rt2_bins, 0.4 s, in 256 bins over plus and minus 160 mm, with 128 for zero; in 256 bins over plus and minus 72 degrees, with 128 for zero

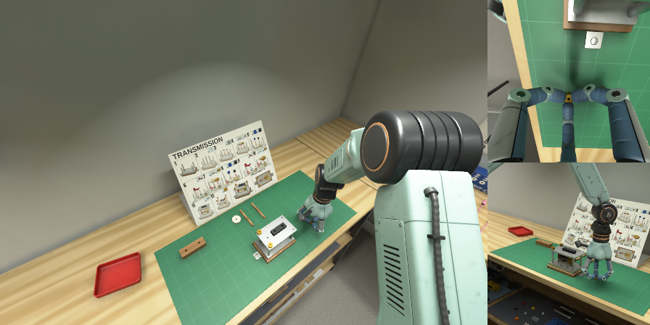R 470 -106 28, 0 0 -100, 100 3 0, 10, tips 0 -13 132, 12 6 132, -12 6 132. Base. Camera 57 201 724, 75 -8 -66, -11 -99 0

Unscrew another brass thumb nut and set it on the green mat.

0 128 128 111 128 128 101 255 128 128 128 128 128 128 128 128 128 128 128 128
